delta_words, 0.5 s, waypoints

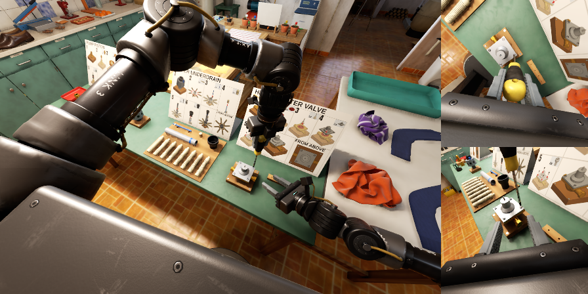R 189 574 282, -50 43 75, 83 0 55, 46. L 143 467 383, 0 100 1, 97 0 24, 33. Base. Camera 706, 0 79 62, 100 0 0

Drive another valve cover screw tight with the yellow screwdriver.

R right 0 L left 2 near 2 ccw 69 close 33 B500500500
